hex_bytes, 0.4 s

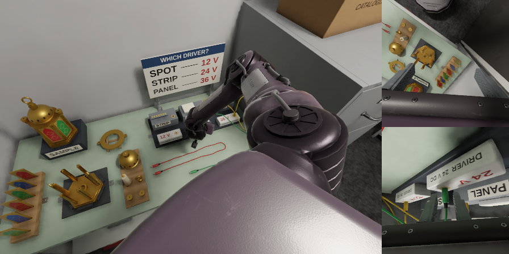R 81 749 587, 26 63 73, -94 0 34, 28. L -436 280 51, 0 100 0, -64 0 -77, 110. Base. Head -50 53. Camera 817, 0 80 60, 100 0 0

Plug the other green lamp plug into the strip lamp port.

7EB80576A800800800BF37FE7FC800800800800000800800800800800
